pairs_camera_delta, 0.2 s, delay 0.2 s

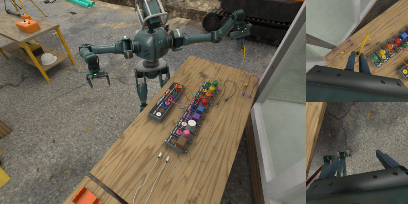R -368 -124 1153, 4 67 74, -98 18 -10, 110. L 606 -368 1133, 27 91 32, -96 27 6, 13. Base. Camera 988, -4 -67 -74

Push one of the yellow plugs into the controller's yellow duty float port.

R: position x=+0 y=+0 z=+0 | L: position x=-56 y=-76 z=+47 rotation rx=-10.2 ry=-8.0 rz=+1.1 grip=-13 | base forward=+0 left=+0 turn_left=+0.0
